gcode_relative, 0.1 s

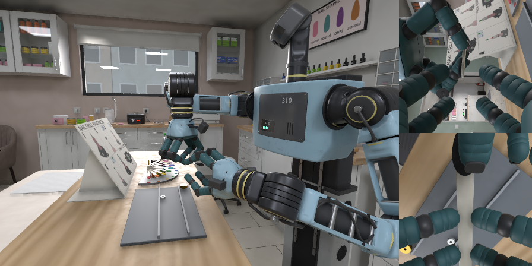R 438 -30 166, -1 2 -100, 93 37 0, 8, tips 19 -12 109, 19 12 109, -19 12 109, -19 -12 109. L 434 44 179, 34 -94 0, 0 0 -100, 26, tips 19 20 131, 19 -23 131, -19 -19 131, -19 19 131. Base. Camera 640 509 336, -42 -90 -13, -91 42 1

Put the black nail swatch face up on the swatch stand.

T1 G91 G1 X0.0 Y0.0 Z0.0 A0.0 B0.0 C0.0 S0.0
T2 G91 G1 X0.0 Y0.0 Z0.0 A0.0 B0.0 C0.0 S24.3
